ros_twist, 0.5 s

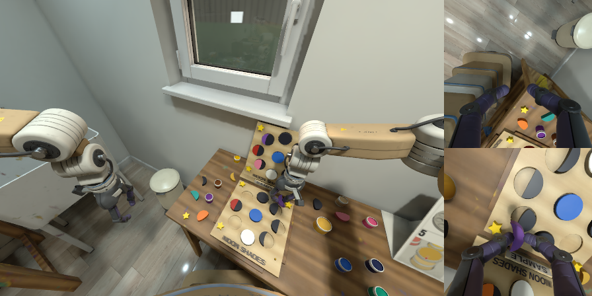R 383 -228 73, -1 -1 -100, 4 100 -1, 12, tips 0 -13 146, 0 15 146. L 309 301 147, 0 0 -100, 99 13 0, 27, tips 0 22 146, 0 -21 147. Base. Camera 101 1 619, 72 1 -69, 1 -100 0

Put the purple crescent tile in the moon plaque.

right_twist: {linear: {x: 0.091, y: 0.236, z: -0.019}, angular: {x: 0.00, y: 0.01, z: -0.78}}
right_gripper: {position: 0.000}
right_thumb: {thumb_x: 0.000, thumb_y: 0.000, thumb_z: 0.000}
right_index: {index_x: 0.000, index_y: 0.000, index_z: 0.000}
left_twist: {linear: {x: 0.000, y: 0.002, z: -0.001}, angular: {x: 0.00, y: 0.00, z: 0.00}}
left_gripper: {position: 0.027}
left_thumb: {thumb_x: 0.000, thumb_y: 0.000, thumb_z: 0.000}
left_index: {index_x: 0.000, index_y: 0.000, index_z: 0.000}
cmd_vel: {linear: {x: 0.000, y: 0.000}, angular: {z: 0.000}}
